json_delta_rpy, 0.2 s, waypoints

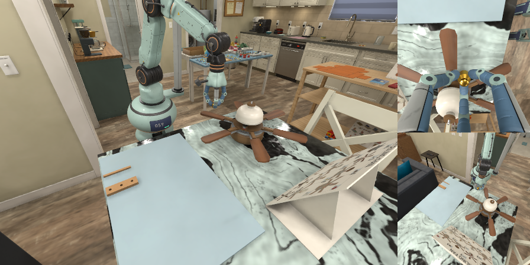R 440 145 216, 1 0 -100, -84 54 -1, 19, tips 0 -17 146, 16 9 146, -15 9 146. Base. Camera 1037 -311 574, -70 43 -57, 53 85 0

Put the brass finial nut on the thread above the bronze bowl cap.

{"arm": {"position": {"x": 15.5, "y": 57.6, "z": 15.6}, "rotation": {"roll": 0.7, "pitch": 0.0, "yaw": 15.5}, "grip": 0.03, "thumb": {"thumb_x": 0.0, "thumb_y": 6.5, "thumb_z": -2.8}, "index": {"index_x": -9.7, "index_y": -5.2, "index_z": -4.5}, "middle": {"middle_x": 9.5, "middle_y": -4.6, "middle_z": -4.8}}, "base": {"forward": -0.1, "left": -0.2, "turn_left": 0.0}}
